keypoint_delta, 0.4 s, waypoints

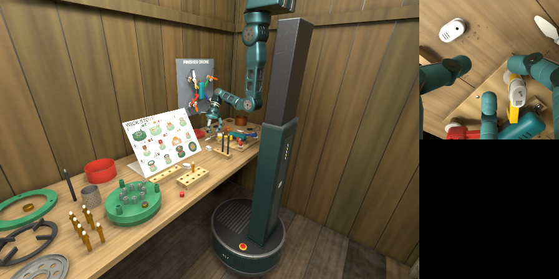R 23 452 1197, -4 100 4, 47 -2 88, 43, tips 0 -30 153, 26 15 153, -26 15 153. Base. Camera 1352, 0 40 92, 100 -1 0

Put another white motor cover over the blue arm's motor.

R478533454526500481472500505t500500500i500500500m500500500 B500500500
